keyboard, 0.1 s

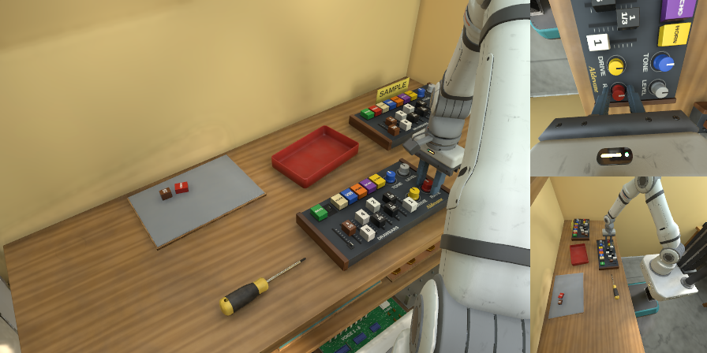R 340 645 683, 0 100 0, -55 0 84, 30. Base. Camera 1541, -4 66 75, 100 6 0

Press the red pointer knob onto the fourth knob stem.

-
